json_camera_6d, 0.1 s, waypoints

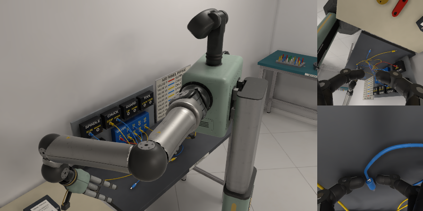R 92 246 1811, -38 80 46, -19 42 -89, 17, tips 0 -18 128, 23 102 129, 0 17 131, -23 102 129. L -252 298 1038, 21 48 85, -94 -14 31, 17, tips 0 18 129, 23 -103 129, 0 -16 131, -23 -103 129. Base. Camera 1077, -2 -88 -47
{"right": {"position": [0.092, 0.246, 1.811], "rotation": [0.904, 0.427, 0.007, -0.190, 0.417, -0.889], "gripper": 0.017, "thumb": [0.000, -0.018, 0.128], "index": [0.023, 0.102, 0.129], "middle": [0.000, 0.017, 0.131], "ring": [-0.023, 0.102, 0.129]}, "left": {"position": [-0.252, 0.298, 1.038], "rotation": [-0.263, 0.868, -0.422, -0.942, -0.136, 0.307], "gripper": 0.017, "thumb": [0.000, 0.018, 0.129], "index": [0.023, -0.103, 0.129], "middle": [0.000, -0.016, 0.131], "ring": [-0.023, -0.103, 0.129]}, "base": [0.000, 0.000, 0.000]}

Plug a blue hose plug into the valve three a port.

{"right": {"position": [0.099, 0.248, 1.812], "rotation": [0.920, 0.379, 0.095, -0.081, 0.423, -0.903], "gripper": 0.018, "thumb": [0.000, -0.019, 0.130], "index": [0.023, 0.105, 0.127], "middle": [0.000, 0.017, 0.131], "ring": [-0.023, 0.102, 0.129]}, "left": {"position": [-0.251, 0.297, 1.038], "rotation": [-0.254, 0.868, -0.426, -0.946, -0.130, 0.298], "gripper": 0.017, "thumb": [0.000, 0.019, 0.130], "index": [0.023, -0.102, 0.130], "middle": [0.000, -0.017, 0.131], "ring": [-0.023, -0.103, 0.129]}, "base": [0.000, 0.000, 0.000]}
